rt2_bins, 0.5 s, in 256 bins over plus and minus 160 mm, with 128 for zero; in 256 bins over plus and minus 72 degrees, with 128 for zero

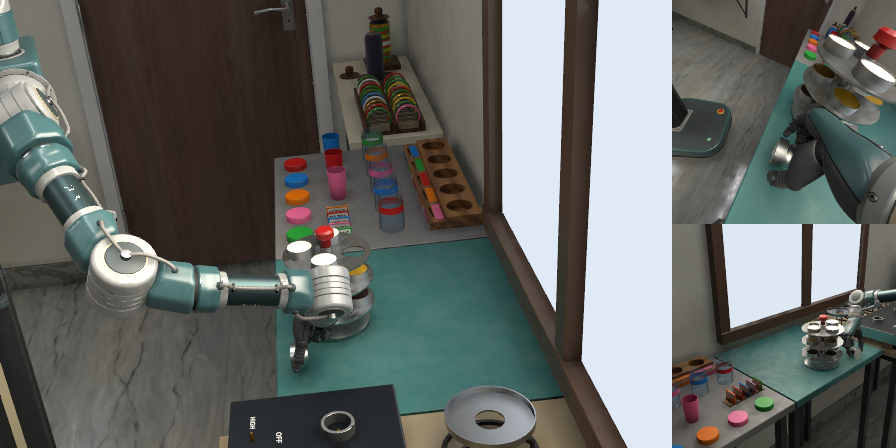R 425 -359 832, -29 10 -95, 33 94 0, 39, tips 15 9 124, 15 84 125, 7 43 74, -10 40 66, -21 39 60. Base. Camera 125 -1631 1745, 26 85 -46, 94 -34 -9

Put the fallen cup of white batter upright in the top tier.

0 125 128 129 115 94 130 150 128 128 128 128 128 128 128 128 128 128 128 128 128 128 128 128 128 128
